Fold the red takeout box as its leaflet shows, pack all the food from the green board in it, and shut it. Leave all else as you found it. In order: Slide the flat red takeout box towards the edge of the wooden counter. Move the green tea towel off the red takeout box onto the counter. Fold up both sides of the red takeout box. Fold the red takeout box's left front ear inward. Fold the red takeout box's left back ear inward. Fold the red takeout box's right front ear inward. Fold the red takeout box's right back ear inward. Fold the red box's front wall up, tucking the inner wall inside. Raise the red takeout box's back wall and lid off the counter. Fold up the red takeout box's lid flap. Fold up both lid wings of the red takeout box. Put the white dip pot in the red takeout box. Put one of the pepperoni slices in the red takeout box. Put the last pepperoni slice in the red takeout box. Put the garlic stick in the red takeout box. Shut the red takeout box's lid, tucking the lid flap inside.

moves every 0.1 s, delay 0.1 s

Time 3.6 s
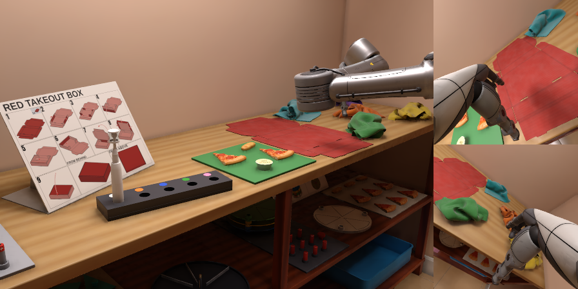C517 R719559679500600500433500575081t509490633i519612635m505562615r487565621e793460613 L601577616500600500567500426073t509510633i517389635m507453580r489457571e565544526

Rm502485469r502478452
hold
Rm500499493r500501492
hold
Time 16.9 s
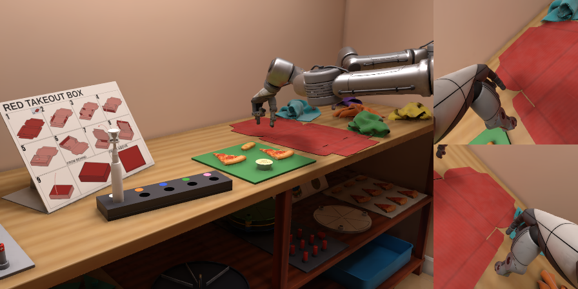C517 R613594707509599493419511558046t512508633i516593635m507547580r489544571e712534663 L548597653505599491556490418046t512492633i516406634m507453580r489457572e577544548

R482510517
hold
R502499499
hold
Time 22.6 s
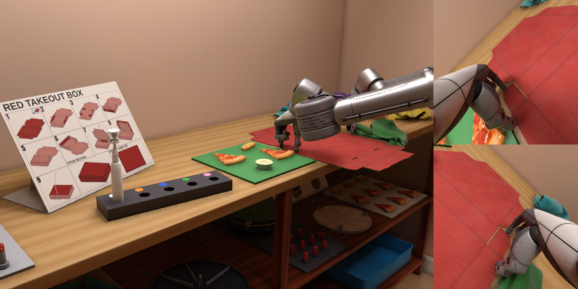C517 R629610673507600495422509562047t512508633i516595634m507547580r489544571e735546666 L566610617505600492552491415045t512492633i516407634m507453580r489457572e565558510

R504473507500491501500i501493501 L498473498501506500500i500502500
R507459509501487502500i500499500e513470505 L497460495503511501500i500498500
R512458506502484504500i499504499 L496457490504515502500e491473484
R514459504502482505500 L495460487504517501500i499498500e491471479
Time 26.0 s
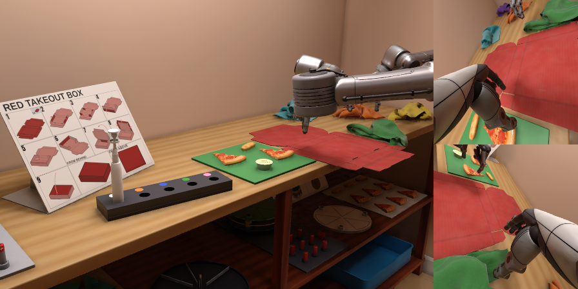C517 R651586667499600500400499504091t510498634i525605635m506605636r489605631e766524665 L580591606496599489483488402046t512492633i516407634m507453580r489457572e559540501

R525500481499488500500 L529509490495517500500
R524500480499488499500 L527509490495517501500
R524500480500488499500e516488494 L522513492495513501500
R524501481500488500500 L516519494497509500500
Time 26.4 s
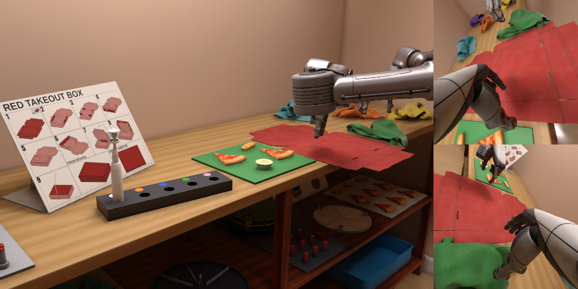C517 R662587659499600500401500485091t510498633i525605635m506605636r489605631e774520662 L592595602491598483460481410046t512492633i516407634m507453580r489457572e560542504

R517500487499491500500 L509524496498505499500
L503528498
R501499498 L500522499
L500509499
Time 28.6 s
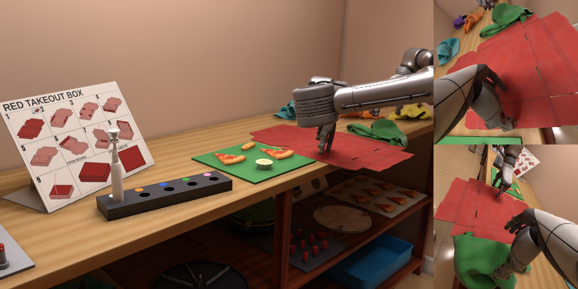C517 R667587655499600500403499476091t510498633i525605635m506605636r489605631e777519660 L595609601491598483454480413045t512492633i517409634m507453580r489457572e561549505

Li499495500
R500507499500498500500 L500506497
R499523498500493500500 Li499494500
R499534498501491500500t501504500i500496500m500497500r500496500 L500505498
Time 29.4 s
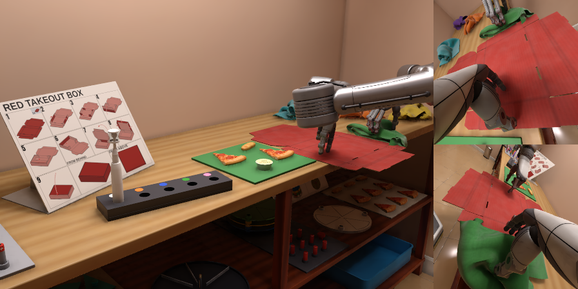C517 R667606654500600500408500462078t511505634i525598635m506599636r489598631e772529663 L595609601491598483454481413045t512492633i516409635m507453580r489457572e561549505

R500508499t501506500i500494500m500495500r500494500
Rt501505500i500494500m500495500r500495500 L500504498i499491500
Rt501505501i500495500m500495500r500495500 Li499491499
Rt501505501i500495500m500495500r500495500 L500505498i499491499
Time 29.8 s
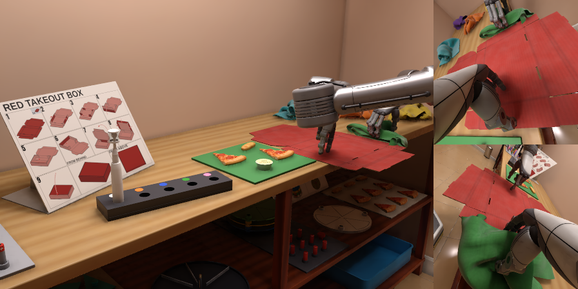C517 R667609654500600500407500462064t512511634i525590635m506593636r489591631e772530663 L595609601491598483454481413045t512492633i516408635m507453580r489457572e561549505

Rt501505500i500495500m500495500r500495500 Li499491499
Ri500495500m500495500r500495500 Li499490500
Rt501503500i500495500m500495500r500495500
Rt501504500i500495500m500495500r500495500
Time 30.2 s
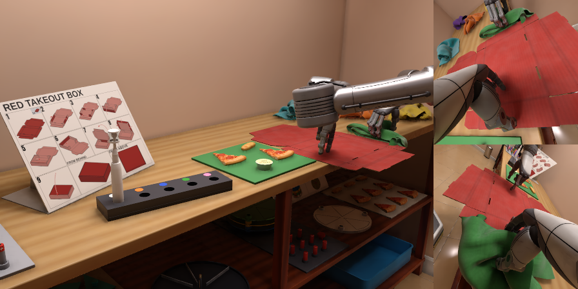C517 R667608654500600500407500462054t513515634i525585635m506586636r489585631e772530663 L595609601491598483454481413045t512492633i516408635m507453580r489457572e561549505

Ri500495500m500495500r500495500 L500504499i500490499
Rt501504500i500495500m500494500r500495500
Rt501504500i500495500m500494500r500495500
Rt501504500i500495500m500494500r500495500 L501504499499500501500i499490500
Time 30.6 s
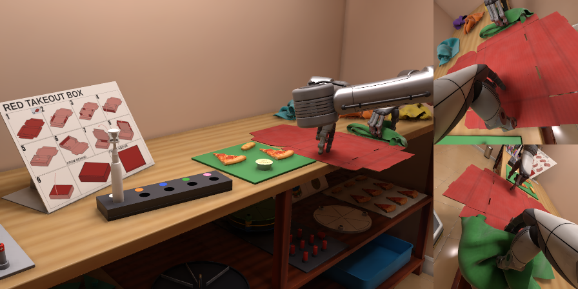C517 R667609654500600500407500462044t513519634i525579635m506579636r489578631e772530663 L595609601491598483454480413046t512492633i517407634m507453580r489457572e561549505

Rt501504500i500495500m500494500r500495500
Rt501504500i500495500m500494500r500495500 Li499489500
Rt501504500i500495500m500494500r500495500 Li499489499
Rt501505500i500494500m500494500r500495500
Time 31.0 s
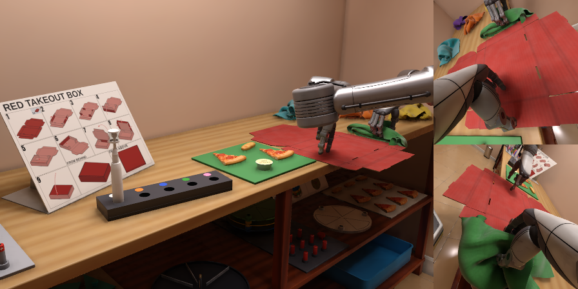C517 R667608654500600500407500462033t514523634i525574636m506572636r489572631e772530663 L595608601491598483454481413046t512492633i516407635m507453580r489457572e561549505

Rt501505500i500494500m500494500r500495500
Rt501505500i500494500m500494499r500495500
Rt501505500i500494500m500494499r500495500 Li499489499
Rt501505500i500494500m500494500r500495500
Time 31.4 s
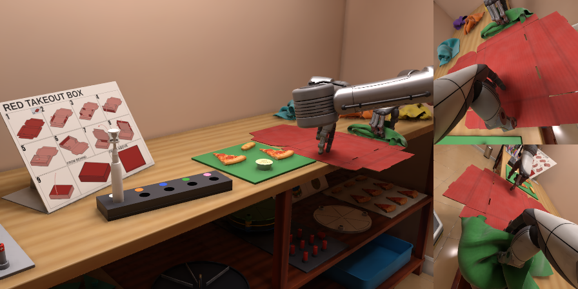C517 R667608654500600500407500462021t515529634i525566636m506564635r489565631e772530663 L595608601491598483454481413046t512492633i516407635m507453580r489457572e561549505

Rt501505500i500494500r500495500 Li499488499
Rt501505500i500494500m500495500r500495500
Rt501506500i500493500m500495500r500495500 Li499488498
Rt501506500i500493499m500495500r500495500
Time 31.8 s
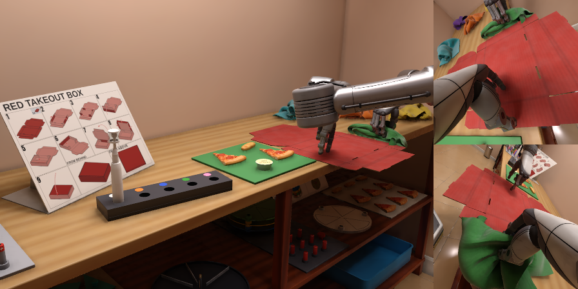C517 R667608654500600500407500462009t516533635i525559636m506558636r489559631e772530663 L595608601491598483454481413047t512492633i516405634m507453580r489457572e561549505

Rt501506500i500492499m500495500r500495500
Rt501508499m500494499r500495500
Rt501507498i499496499m500498499r500495500
Rt502513497i498494498m500497498 Li499492500
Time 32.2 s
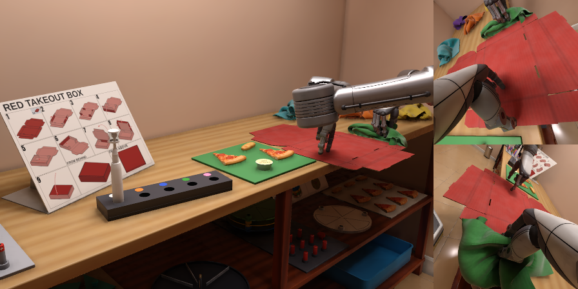C517 R667608654500600500407500462003t516535635i526555636m506554636r489553632e772530663 L595609601491598483454481413047t512492633i516404634m507453580r489457572e561549505

Rt502517495i497491497m500496498
Rt502518494i497490496m500495497 Li499493500
Rt502517494
Rt502517494m499494497 Li500493500
Rt502517495 Li500494500
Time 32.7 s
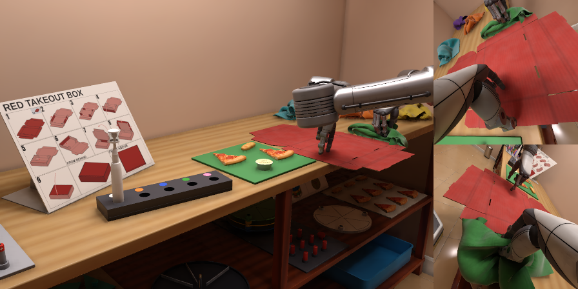C517 R667608654500600500407500462000t516538635i525553635m506554635r489551632e772530663 L595608601491598483454481413047t512492633i516405634m507453580r489457572e561549505

Rt502517495
Rt502517495
Rt502517494 Li500494500
Rt502517494 Li500495500
Rt502517494
Rt502517494 L500505498
Rt502517494 Li500495500
Rt502517494
Rt502517494 Li500496500
Rt502517494
Rt502517495
Rt502517495 L500506498
Rt502517494 L500508498i500497500
Rt502517494
Rt502517494 L500508497
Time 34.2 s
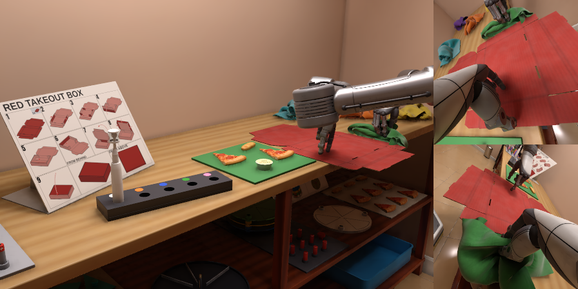C517 R667608654500600500407500462000t516538635i525554636m506554636r489551632e772530663 L595609602491598484454482413046t512492633i516406634m507453580r489457572e561549505

Rt502517494
Rt502517494
Rt502517494
R503499502t502517494 L500509497
R507497505t502517494 L500510497
R510496508t502517494 L500511497
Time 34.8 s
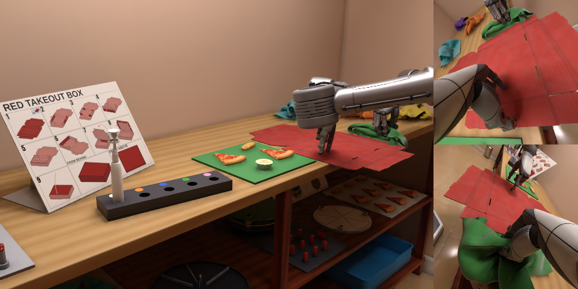C517 R668608655500600500407500462000t517539635i525554636m506554636r489551632e773529662 L595609602491598485454482413046t512492633i516407634m507453580r489457572e561550505

R511496508t502517495
R511496508t502517495
R511496508t502517495
R510496508t502516494e505491498
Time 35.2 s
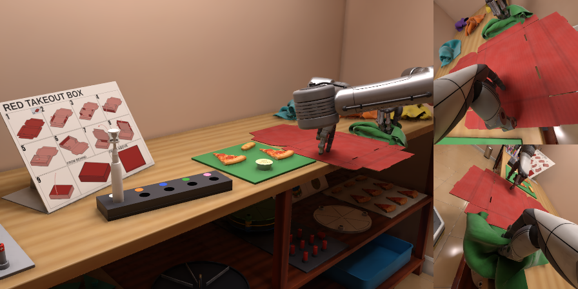C517 R673606659499600500407499462000t517539635i525555636m506554636r489551632e778527661 L595609602492598485454483413045t512492633i516407634m507453580r489457572e561550504

R510495508t502516494 Li500494501
R510495509t502516495
R511496508t502516495
R507496505t502516495m500495498
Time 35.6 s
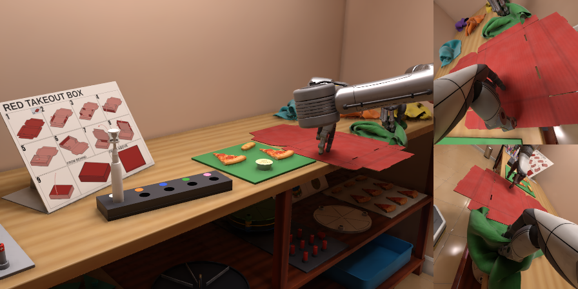C517 R678605663499600500407499462000t517539635i525556636m506554635r489551632e781523659 L595609602492599485454483413045t512492633i516407635m507453580r489457572e561549504

Rt502516495
Rt502516495 Li501493500
Rt502516494
Rt502516494
Rt502516494
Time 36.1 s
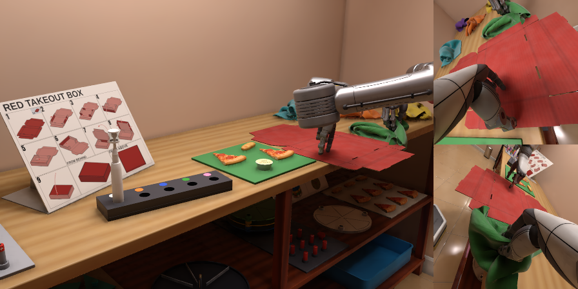C517 R679604663500600500407500462000t517539634i525557636m506554635r489551632e781523659 L595609602492599485454483413046t512492633i516407635m507453580r489457572e561549504

Rt502516495 Li500493500
R501500501t503524491i496483493m499493496
R502501503t504532486i495479491m499490495
R504501504t504532486 Li500492500
R504501504t504532485i495478490
R504501504t504532485
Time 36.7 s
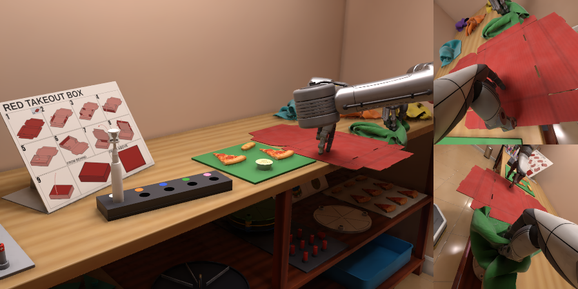C517 R680605664499600500407499462000t517539635i525556636m506553635r489551632e782523659 L595609602492599485454483413046t512492633i516406634m507453580r489457572e561549504

R504501504t504532485
R504501504t504531486 Li501496501
R504501504t504531486
R505501504t504531486
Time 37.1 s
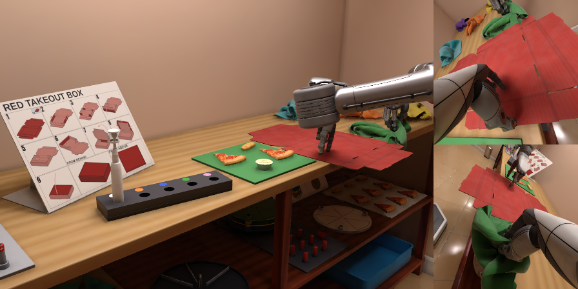C517 R681605666499600500407499462000t517540634i524557637m506553635r489551632e783523658 L595609602492599485454483413047t512492633i516404635m507453580r489457572e561549504

R505501504t504531486 Li501498500
R504501504t504531486 Li501499500
R504501505t504531486
R505501505t504531486 Li501501501
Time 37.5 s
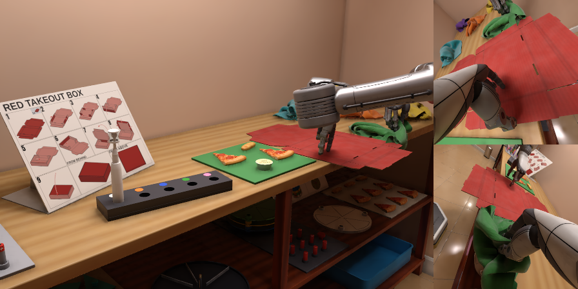C517 R683606667499600500407499462000t517540634i524558637m506553635r489551632e784523658 L595609602492599486454483413048t512492633i516402634m507453580r489457572e561549504

R506501505t504531486 Li501502501
R506501504t504531486 Li501504501
R506502505t504531486 Li501505501
R506502505t504531486 Li501507501
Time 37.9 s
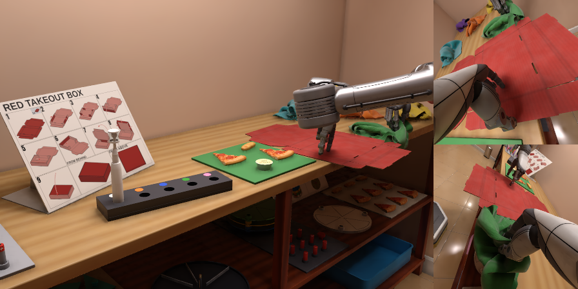C517 R685606669499600500407499462000t517541634i524559637m506553635r489551632e785523658 L595609602492599486454484413049t512492633i516401634m507453580r489457572e561549504

R506502505t504531486 Li501508501
R506502505t504531486 L499511495i501510501
R505501504t504531486 Li501511501
R499499498t504531486 Li501513501
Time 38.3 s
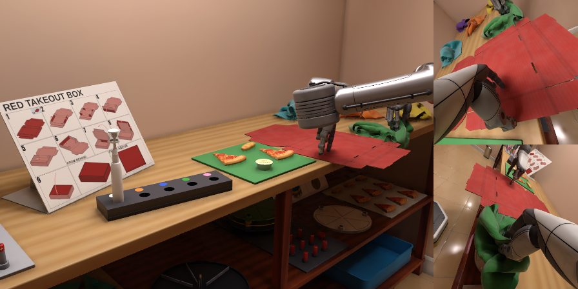C517 R686607670499600500407499463000t517541634i524560637m506553635r489551632e785523657 L595609602492599486454484413049t512492633i516399634m507453580r489457572e561549504

Rt504531486 Li501514501
Rt504531486 Li501515501
Rt504531486i495474489 Li501516501
Rt504531486 Li502517501
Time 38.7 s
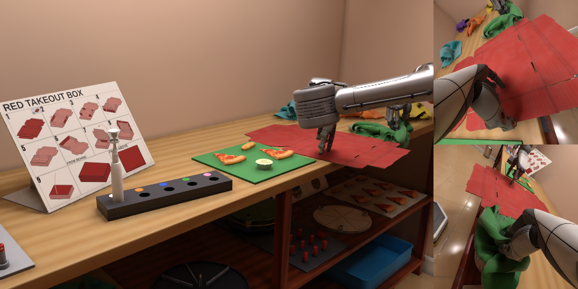C517 R686607670499600500407499463000t517541634i524560637m506553635r489551632e785523657 L596609602492599486454484413049t512492633i516401634m507453580r489457572e561549504

Rt504531486 Li502518501
Rt504531486 Li502519501
Rt504531486m500489495 L498511494i502520501
Rt504531486 L498512494i502520501
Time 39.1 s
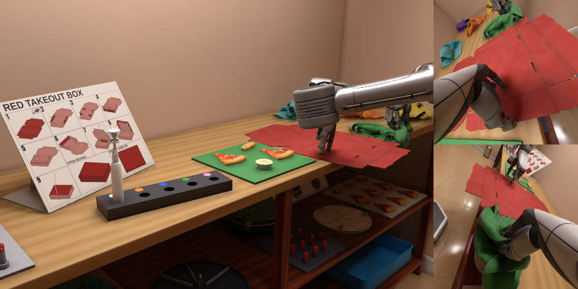C517 R685607670499600500407499463000t517541634i527558637m506554636r489551632e785523657 L595609602492599486454484413048t512492633i516403634m507453580r489457572e561549504

R501500500t504532485 Li502519500
R499500497t504532485
R497499494t504532485
R495499493t504532485
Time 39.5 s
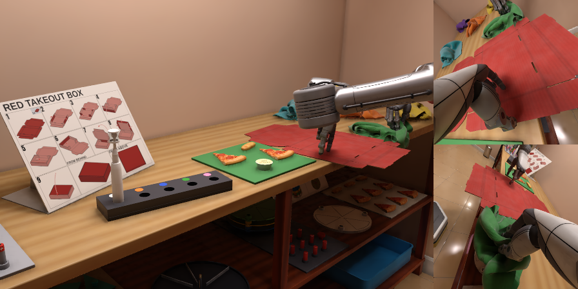C517 R685607669499600500407499463000t517541634i527558637m508554636r489551632e785523658 L596609603492599486454484413046t512492633i516406635m507453580r489457572e561550505

R496500494t504532485 L499507494
R498500496t504532485 L501494497
Rt504532485m498488494 L508483504
Rt504533485i493481491 L521479513498498501500i499493500
